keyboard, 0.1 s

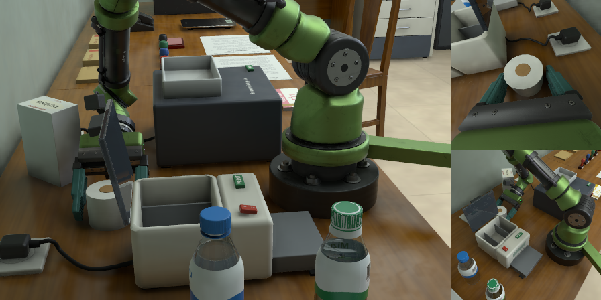R -175 407 754, 6 53 -85, -100 0 -7, 80. Camera 427, -1 39 92, 100 1 0

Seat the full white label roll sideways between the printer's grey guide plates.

> x22
